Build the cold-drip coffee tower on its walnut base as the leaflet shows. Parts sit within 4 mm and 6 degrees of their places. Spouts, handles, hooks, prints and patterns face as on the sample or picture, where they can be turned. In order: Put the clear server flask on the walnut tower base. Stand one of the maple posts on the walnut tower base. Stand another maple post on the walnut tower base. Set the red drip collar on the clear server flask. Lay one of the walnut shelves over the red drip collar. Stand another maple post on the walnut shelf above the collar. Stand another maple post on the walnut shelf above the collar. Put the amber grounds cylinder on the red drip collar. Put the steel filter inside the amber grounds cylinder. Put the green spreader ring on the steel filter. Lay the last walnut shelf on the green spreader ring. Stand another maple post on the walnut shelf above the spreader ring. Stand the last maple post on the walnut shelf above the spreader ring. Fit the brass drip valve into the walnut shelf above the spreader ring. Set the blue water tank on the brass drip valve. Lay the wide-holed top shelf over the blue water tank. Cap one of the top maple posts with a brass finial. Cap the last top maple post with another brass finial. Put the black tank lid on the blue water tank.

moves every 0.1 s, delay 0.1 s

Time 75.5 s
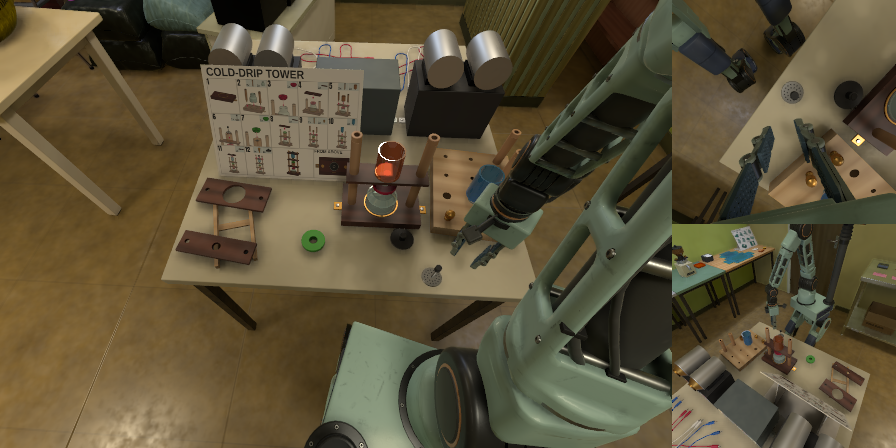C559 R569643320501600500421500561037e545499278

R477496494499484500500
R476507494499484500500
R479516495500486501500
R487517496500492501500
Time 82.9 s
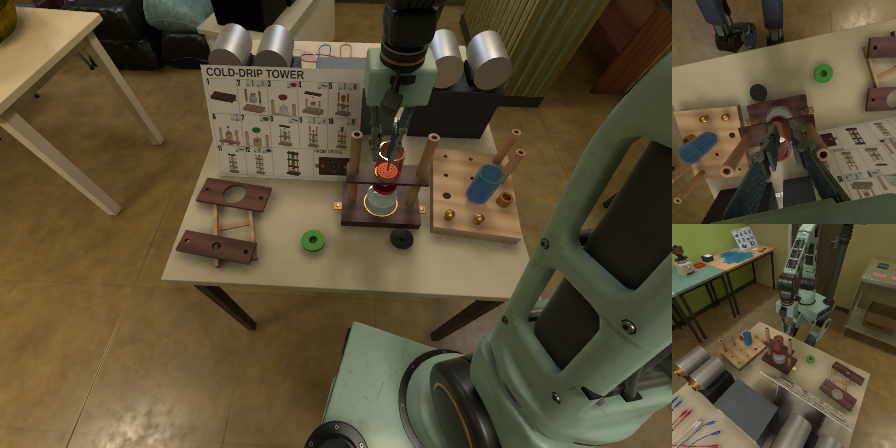C559 R519606354500600501400500495025e534498275

R464533487499490500540
R467537488500490501535
R471540489500490501500e483508516
R473542490500490500500
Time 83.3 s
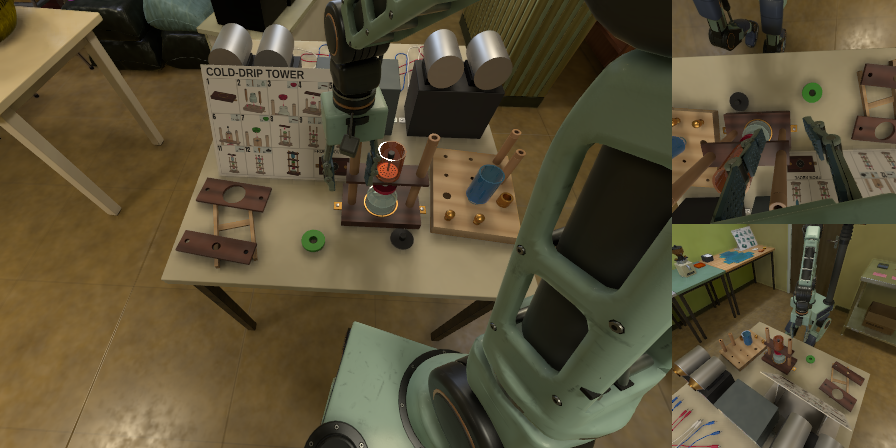C559 R504621348501600500402501480078e528501281

R474544490500489500500
R477543490500490501500
R478545491500490501500
R479545491500490501500
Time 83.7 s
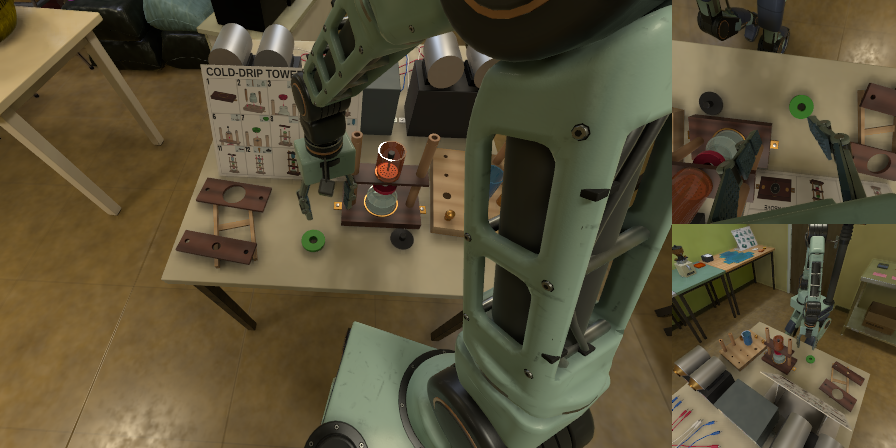C559 R494637344501600500406501466079e521505289

R481542493501492500500
R485537494501495500500
R491527496
R497517499
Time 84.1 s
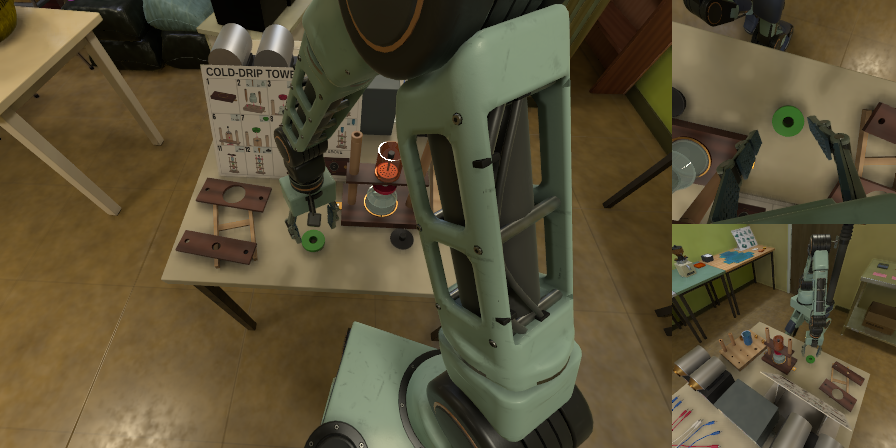C559 R486657340501600500411501455079e512515300

R500508500500500501500
R500502500
hold
hold
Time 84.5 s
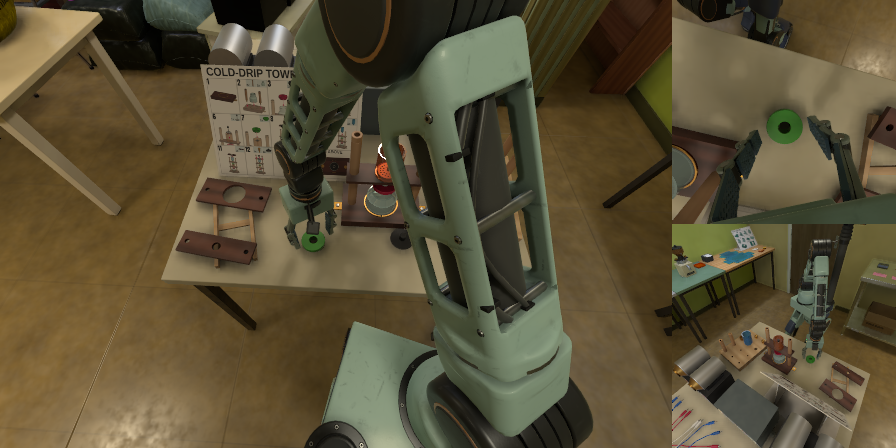C559 R485660340501600500411501455079e511516301

R500504500
R500508500
R499510500
R499510500500500500460
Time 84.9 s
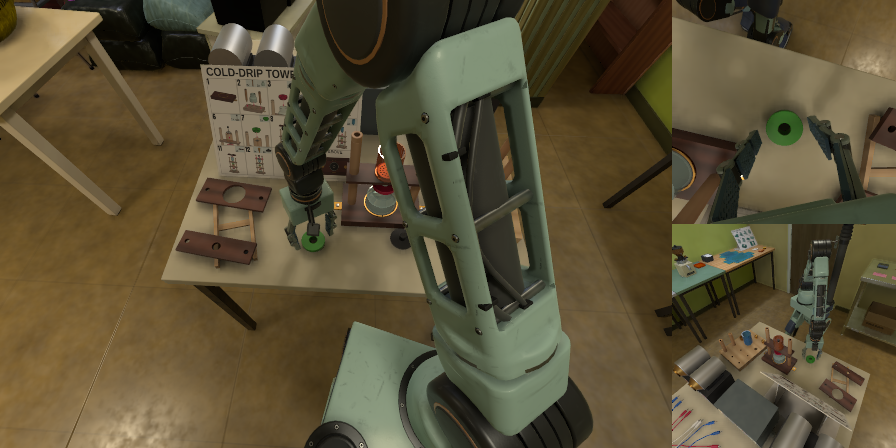C559 R485663340501600500411500455079e510518303

R500507500500500500460
R501503500500500500460
R500500500500500500460
R500500500500500500460
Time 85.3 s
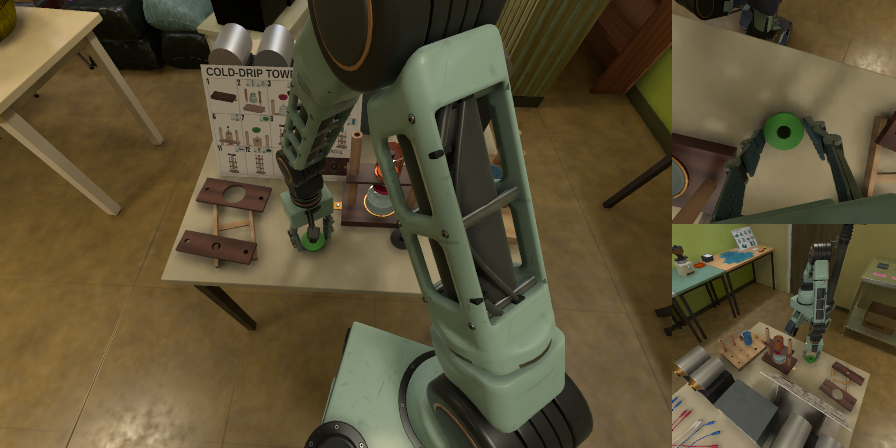C559 R485665340501600500411500455060e509519304

R500500500500500500490
R500500500500500500490
R500500500500500500490
hold
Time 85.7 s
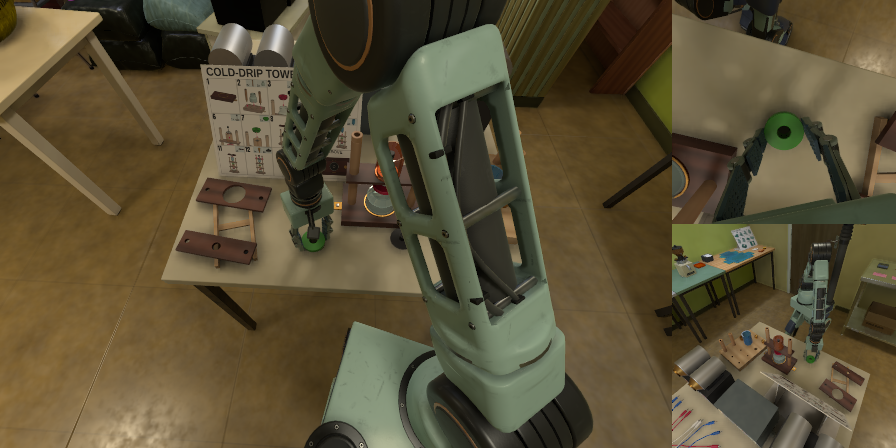C559 R485665340501600500411500455059e509519304

hold
R500494500
R501486500
R505474501500499500500
R511464502500497500500
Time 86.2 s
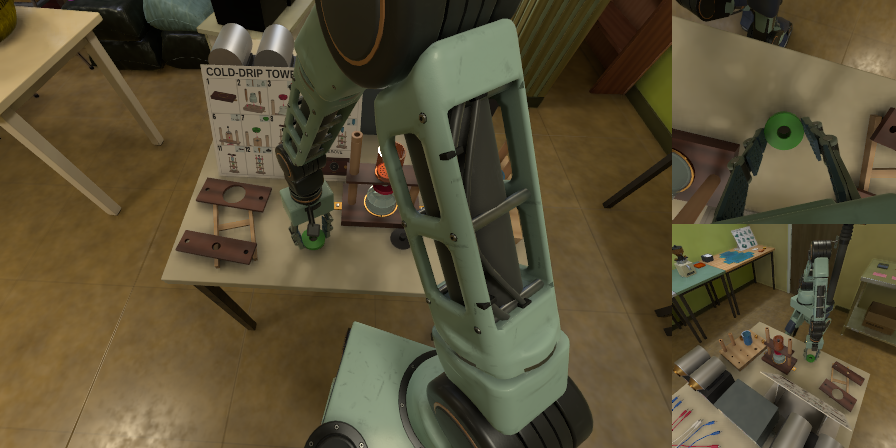C559 R486659340501600500411501455059e512515300

R517456504500494500500
R522454505500491500500
R524453507499490500500
R525455507499490499500
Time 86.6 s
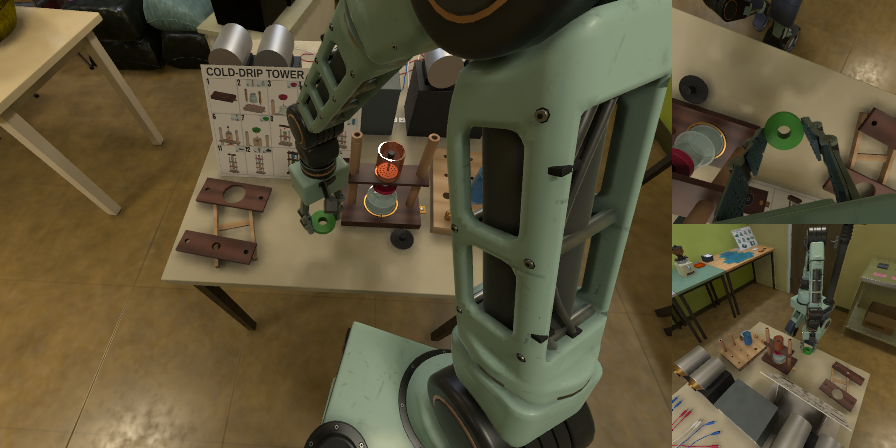C559 R494639343500600501417500444059e524505290

R526455509499489499500
R527455509500489500500
R527456511500490500500
R528458512500490499500
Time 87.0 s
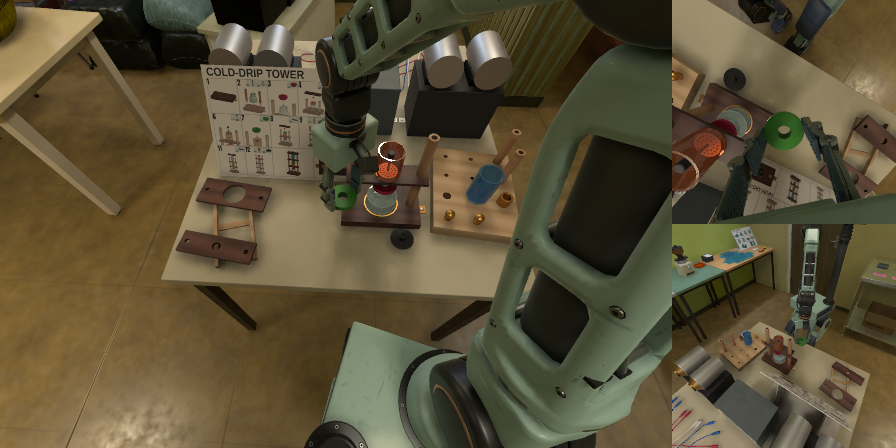C559 R506620346500600501427500432059e532500279

R529459515499490499500
R531463519499490500500
R533470526500490500500
R532481531500491499500
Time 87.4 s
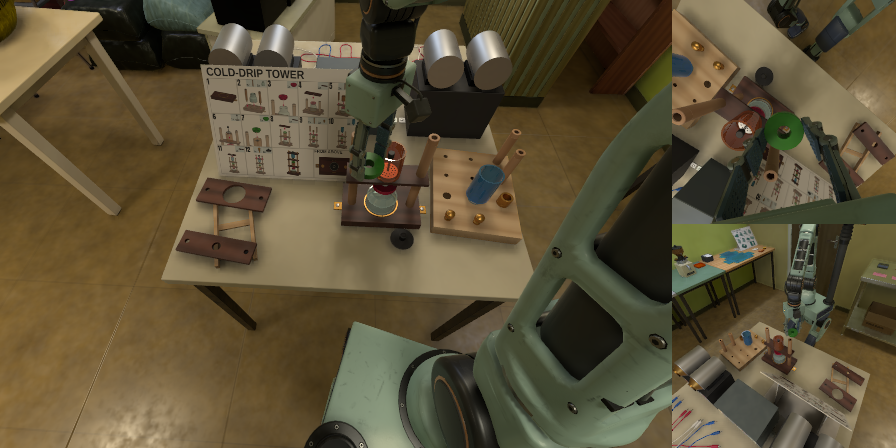C559 R518605353500600500437500423059e536498275

R529496533500493499500
R523509531500495500500
R514514521501497500500
R507513510
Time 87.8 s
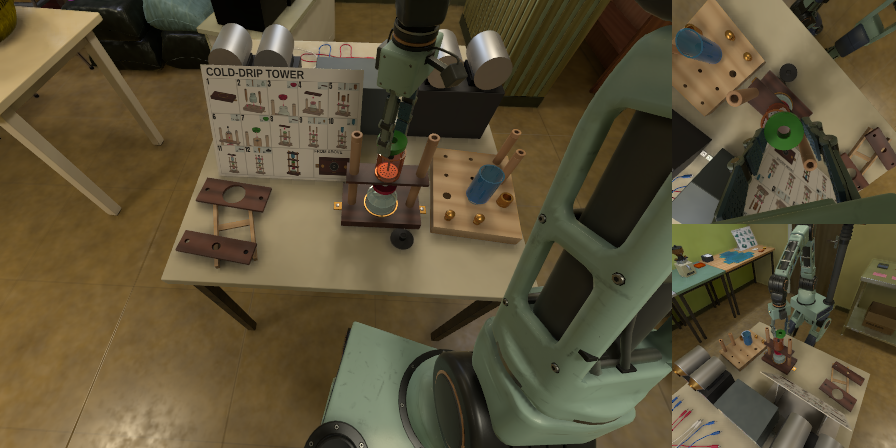C559 R529605367500600499445499417059e539502286

R502508502
R500503500
hold
hold
R500503500
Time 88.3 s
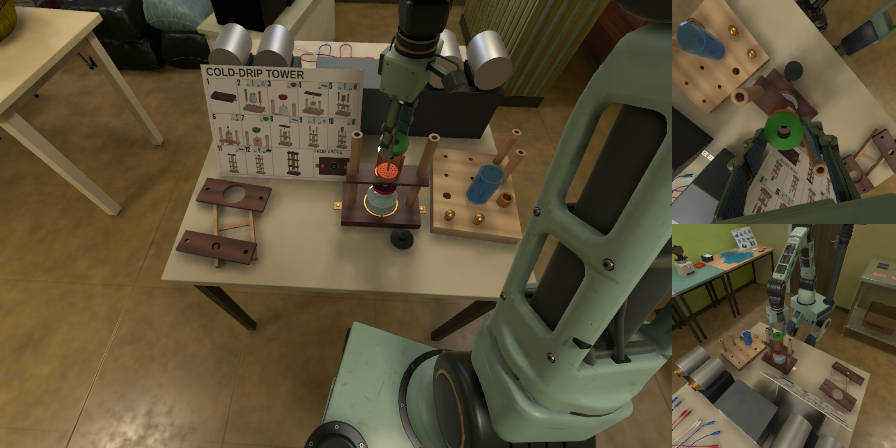C559 R530607368500600500445501416059e539503287

R500506500
R500508500
R500508500
R500507500
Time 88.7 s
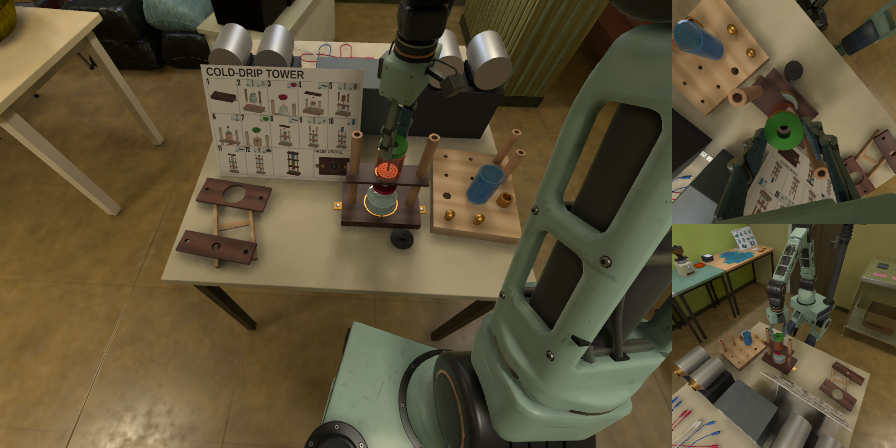C559 R530610368500600500445500416059e539503288

R500505500
R500503499
hold
hold
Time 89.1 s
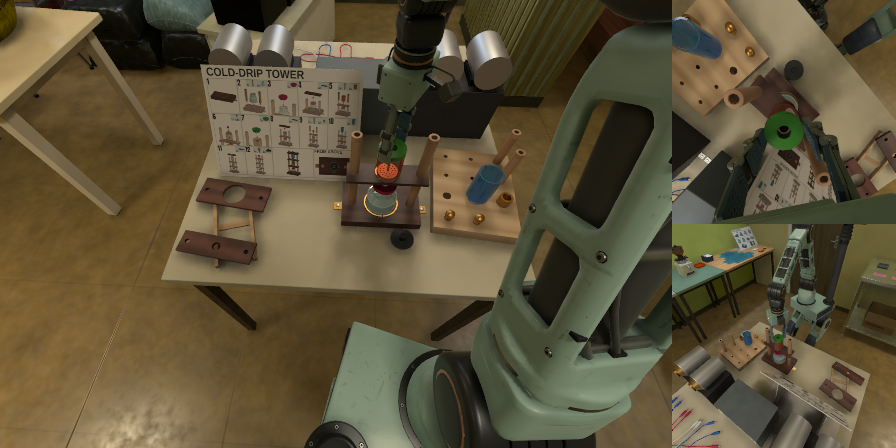C559 R530611367500600500445501416059e539503289

R500501500500500500514
hold
hold
hold
